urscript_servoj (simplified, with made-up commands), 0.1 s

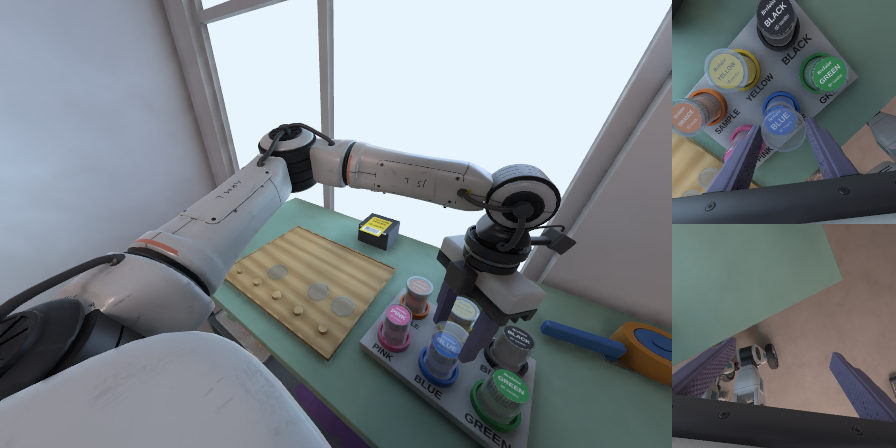R joints 151 78 -119 111 -67 114 -120, 330 -400 273, 0 -1 -100, -42 -91 1, 128. L joints 106 29 -98 100 -76 88 40, 438 99 140, -1 0 -100, -51 -86 0, 59. Torso joints 310. Base. Camera 131 66 502, 58 63 -52, 73 -68 0
right: servoj([2.6295, 1.3576, -2.0728, 1.9446, -1.1708, 1.9960, -2.0907])
right: rq_move(0)
left: servoj([1.8428, 0.5041, -1.7064, 1.7524, -1.3279, 1.5332, 0.6921])
left: rq_move(137)
set_torso([0.310])
set_base([0.000, 0.000, 0.0000])

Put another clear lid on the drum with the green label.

left: servoj([1.8274, 0.3443, -1.6886, 1.6331, -1.3255, 1.5265, 0.7341])
left: rq_move(143)
set_base([0.000, 0.000, 0.0001])
